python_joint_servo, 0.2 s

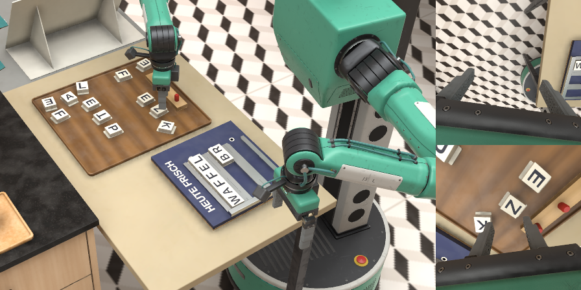R joints 70 40 -74 118 -102 100 101, 487 -140 70, 0 1 -100, -44 -90 -1, 49. L joints 141 84 -123 107 100 -106 23, 453 530 252, -1 0 -100, 0 -100 0, 110. Torso joints 582. Base. Camera 1032 1350 1421, -32 -65 -69, -91 40 4
right.servo_j([1.224, 0.694, -1.283, 2.067, -1.779, 1.738, 1.768])
right.gripper.move(0.049)
left.servo_j([2.463, 1.469, -2.151, 1.865, 1.738, -1.848, 0.393])
left.gripper.move(0.110)
torso.move(0.582)
base.move(0.000, 0.000, 0.000)

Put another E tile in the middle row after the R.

right.servo_j([1.194, 0.777, -1.237, 2.049, -1.784, 1.737, 2.074])
